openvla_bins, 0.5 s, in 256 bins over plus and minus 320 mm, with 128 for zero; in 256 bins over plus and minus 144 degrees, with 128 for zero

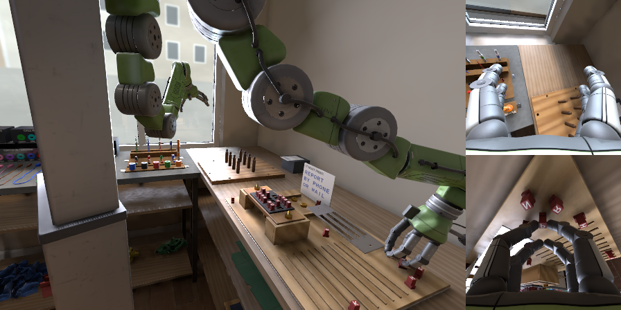R 426 260 562, -37 85 38, -37 24 -90, 10, tips 18 -14 147, 18 13 147, -18 8 147, -18 -8 147. L -215 -278 1198, 7 38 92, 98 -22 2, 126, tips 18 74 147, 18 -74 147, -18 -74 147, -18 74 147. Base. Camera 425, 5 -96 -27

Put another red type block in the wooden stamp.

129 107 128 128 132 129 0 128 130 127 128 125 127 128 126 127 128 130 127 128 128 128 128 128 128 255 128 128 128 128 128 128 128 128 128 128 128 128 128 128 128
